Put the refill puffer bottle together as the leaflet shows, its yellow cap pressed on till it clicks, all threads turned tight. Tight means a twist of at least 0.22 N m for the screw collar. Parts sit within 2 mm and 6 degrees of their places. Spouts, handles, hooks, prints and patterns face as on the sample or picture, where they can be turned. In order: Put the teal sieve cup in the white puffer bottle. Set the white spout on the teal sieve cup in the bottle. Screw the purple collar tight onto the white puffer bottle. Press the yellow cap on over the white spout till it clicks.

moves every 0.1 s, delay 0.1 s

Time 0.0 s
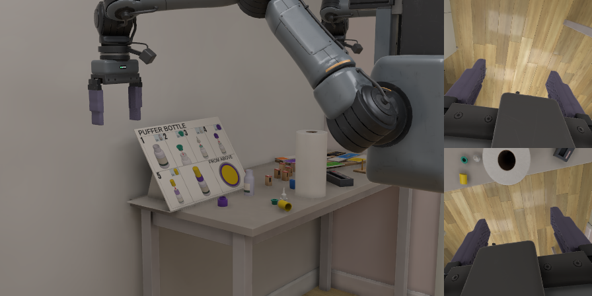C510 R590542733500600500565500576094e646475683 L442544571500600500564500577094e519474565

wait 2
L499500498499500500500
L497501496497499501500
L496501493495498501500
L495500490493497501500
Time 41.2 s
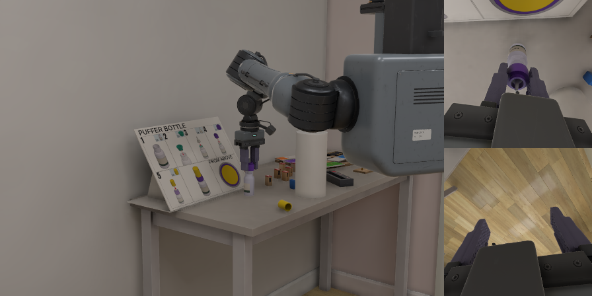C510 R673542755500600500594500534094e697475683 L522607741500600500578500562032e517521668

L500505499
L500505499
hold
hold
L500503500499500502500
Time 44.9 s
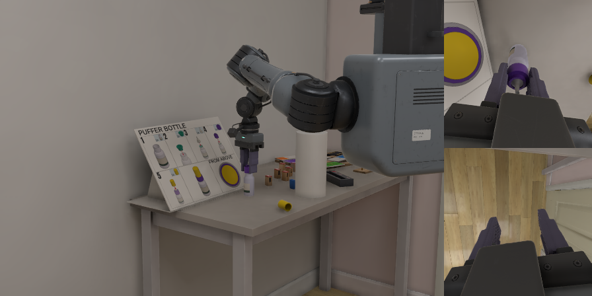C510 R673552749483590540540469586059e731490663 L522608741500600500535500406032e517518668

R485506498511485502500 L501508495498554499500e503502502
R483505498512486503500 L501508495498554500500e502502501
R481504497511487503500 L501508495498554500500e502504502
R479503497511487502500 L500508495498553500500e501505502
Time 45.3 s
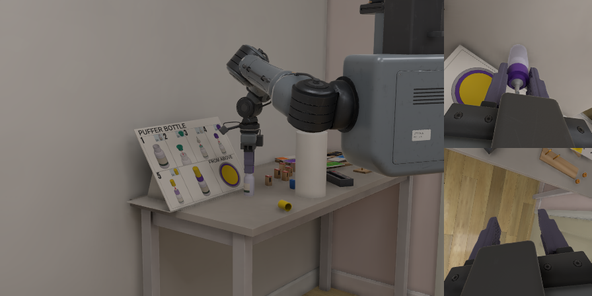C510 R666554749472583549524457587059e738502662 L522608741500600500465500406032e517518668

R477502497512487503500 L500508495498553500500e502504502
R476501497513487503500 L500508495498554500500e502505502
R474500496513487503500 L500508495498554500500e502504502
R473499496513487503500 L500508496498553500500e502504502
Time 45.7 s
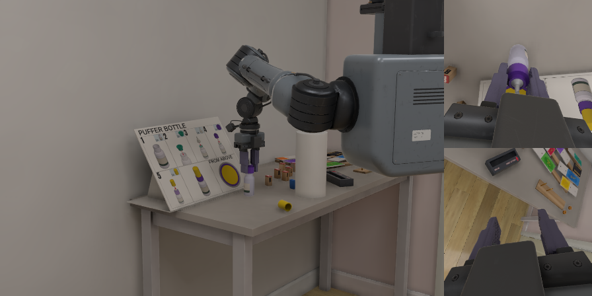C510 R655554748458571556509441580059e743515663 L522609741500600500408500461032e517518668

R472498496513488504500 L500508496498554500500e502504502
R470497495513488504500 L500508496498554500500e502505502
R468495494513489504500e500522508 L500508496498553500500e501504501
R467495493514489504500e499522510 L500508496499553500500e502503501
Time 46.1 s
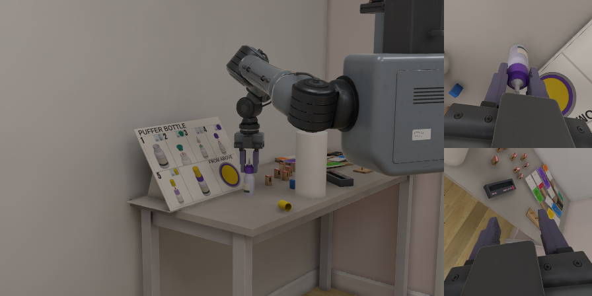C510 R642553746443556560498426568059e744526666 L522609741500600500408501540032e517518668

R465494492514489504500e497526514 L500508496499554500500e501503501
R464492492514490504500e493535520 L500508496499554500500e501504502
R462492491515490503500 L500508496499554500500e502502502
R460493490515490503500 L500508496499554500500e503501502
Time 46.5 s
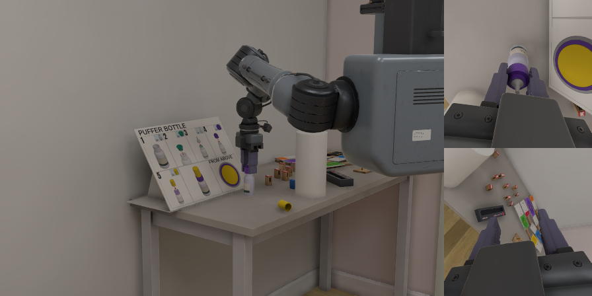C510 R624549742429537560493412546059e741542674 L522609740500600500476500597032e517517668

R457492488515490503500e473552529 L501508496499546500500
R456492486515490502500e469548528 L501508496499535500519
R461495486513492501500e470537523 L500505498499522500500
R470498489510494500500e475526517 L500501500500510501500
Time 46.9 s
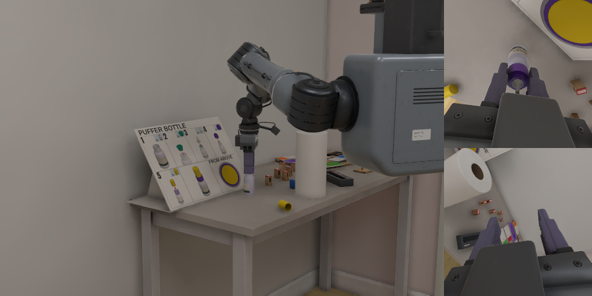C510 R607546738421523556491404527059e728563686 L522609740500600500527500596032e518515668

R481500493507497500500e485515509 L500500501
R492500497503499500500 L500500501500500500500
hold
hold
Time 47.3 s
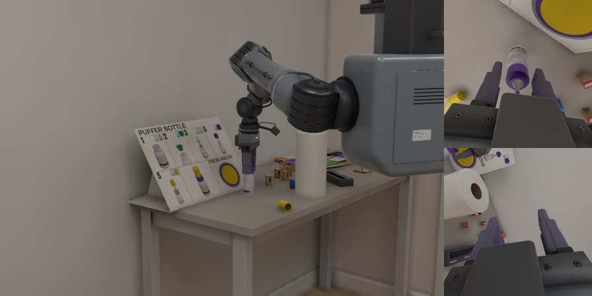C510 R600546735418519555490402518059e724567689 L522609741500600500531500595051e519515668

hold
hold
R490500497503498500500 L499500500500489500500
R477501492507496499500 L499500499500475500500
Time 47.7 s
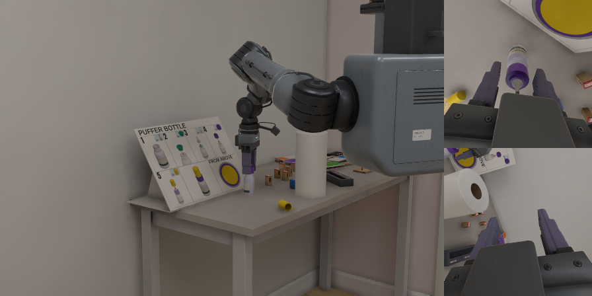C510 R599546734418518554489402516059e723568690 L522609741500600500524500597051e518515668

R464503487511494497500 L498500499500462500500
R456507483513493495500 L499500500500452500500
R454513481514493493500 L500500500500448500500
R456518480514494492500 L500500500500447500500
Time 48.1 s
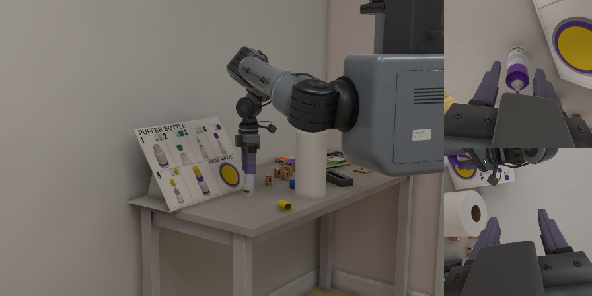C510 R581549728414515549481402496059e707579697 L522609741500600500457500590051e516520668

R460521481514494490500 L500500500500447500500
R464524482513495489500 L500500500500447500500e499507501
R469526484513495488500 L501500500500447500500e500500500
R473528485513495487500 L501500500500447500500e501497500
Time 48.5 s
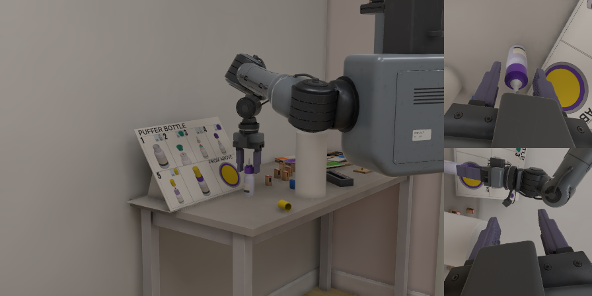C510 R564560719413519545467409474059e692587699 L522609740500600500405500530051e516523668

R477529486513496487500 L501500500500447500500e500499500
R480530488512496488500 L500501500500447500500e500500500
R483531490512496488500 L500501500500447500500e500500500
R486531491513496487500 L500500500500447500500e500500500
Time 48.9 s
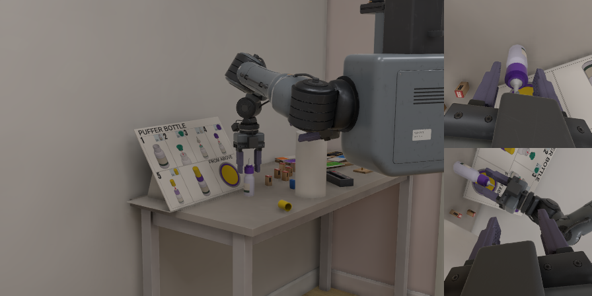C510 R554575713415528544451427453059e684591698 L522609740500600500418500442051e516522668

R489530493513496487500 L500500500500447500500
R491530495512496487500 L500500500500447500500e498501499
R494530497512497487500 L500500500500447500500e501497500
R496529498513497488500 L500500500500447501500e501499500
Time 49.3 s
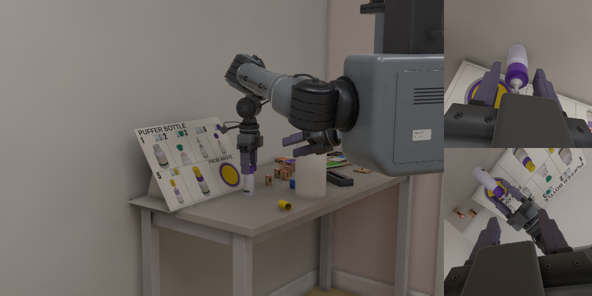C510 R550587712418536545442445439059e681591699 L522609740500600500476500403051e516523668

R498528500513497488500 L501500500500447500500e500500500
R498527501513498489500 L501500500500447500500e501498500
R497521504514502492500 L499500501500448500500e501499500
R497518506515505494500 L500500500500450500500
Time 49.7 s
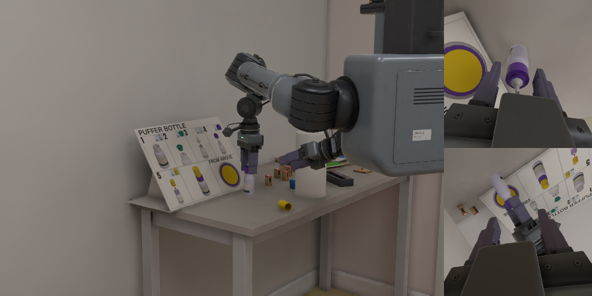C510 R549598712424538552436469429059e679588701 L522609741500600500554500416051e516522668

R494518509515506495500 L500500500500450500500e500500500
R490519514516506495500e462489510 L499500500500448500500e500497500
R483520521516506496500 L499499500500447500500e500499500
R475520527514506497500 L500501500500447500500e499500499
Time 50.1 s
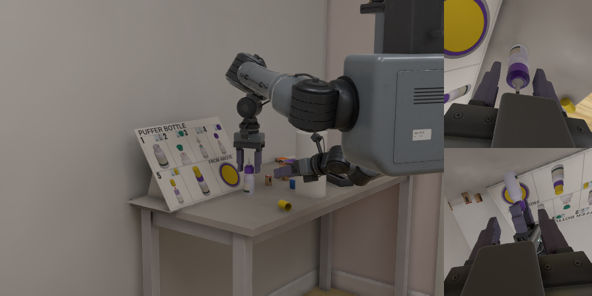C510 R544607718431529567429491430059e665584706 L522609741500600500598500480051e516523668

R469518530510505497500 L500500500500447500500e500501500
R467515532505502498500 L500500500500447500500
R470513530502501500500 L500500500500447500500e498507500
R475511525 L500500500501447500500
